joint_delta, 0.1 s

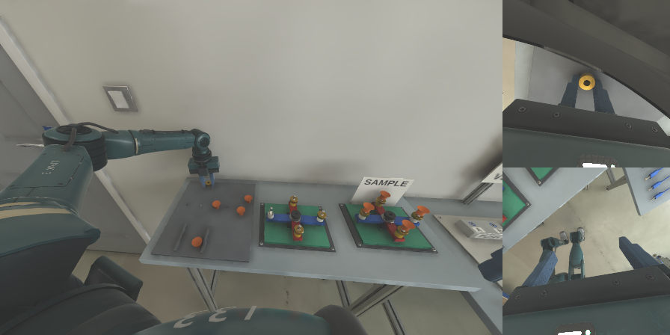R joints 110 71 -85 126 -70 105 -122, 331 -279 258, 0 0 -100, 0 -100 0, 110. L joints 88 58 -107 75 94 -71 47, 507 420 22, 0 0 -100, 51 -86 0, 26. Torso joints 414. Base. Camera 108 36 505, 72 33 -61, 42 -91 0

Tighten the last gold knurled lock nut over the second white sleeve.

R500501500500500500500500 L524510510522498469536474 B500500500
